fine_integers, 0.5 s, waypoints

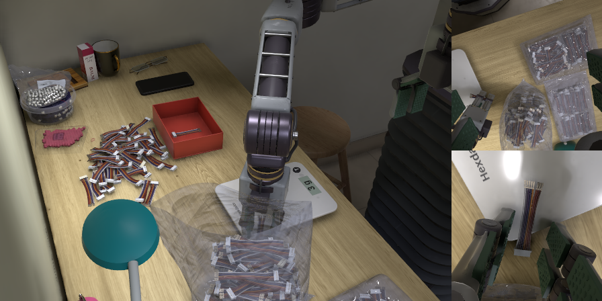R 630 26 789, 0 0 -100, -76 65 0, 36. L 487 221 1104, 0 0 -100, 0 100 0, 112. Camera 960 575 1496, -33 -71 -63, -91 41 1
63019,2583,78876,-13119,28512,49,3609,48695,22129,110358,13,-31396,10,11200

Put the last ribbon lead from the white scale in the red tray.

62932,2563,78273,-13112,28499,39,2610,48679,22127,110370,14,-31406,-4,11200
